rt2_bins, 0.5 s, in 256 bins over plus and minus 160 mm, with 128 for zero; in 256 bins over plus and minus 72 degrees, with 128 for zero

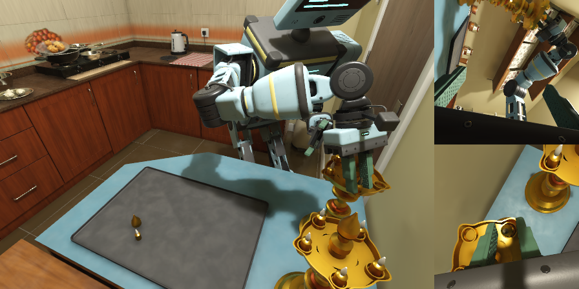R 660 -243 252, 47 -2 -88, -7 -100 -2, 27. L 348 -37 122, 53 -82 21, 2 26 96, 110. Base. Camera 858 -633 578, -77 31 -56, 38 93 -1

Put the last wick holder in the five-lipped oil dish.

0 128 128 143 128 128 128 191 128 128 128 128 128 128 0 128 128 128
